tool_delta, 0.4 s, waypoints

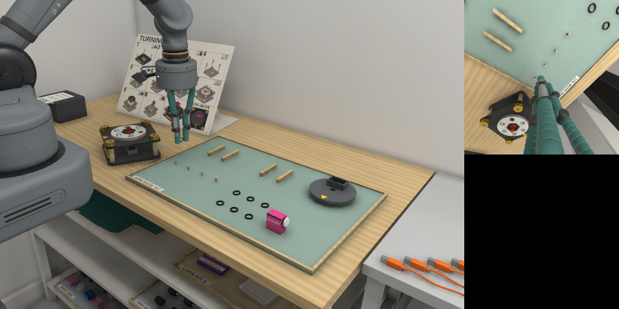R -131 421 983, 1 100 -1, 62 -1 -78, 12. Camera 1319, 0 43 90, 100 -1 0

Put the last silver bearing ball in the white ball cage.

R477400493501500507488
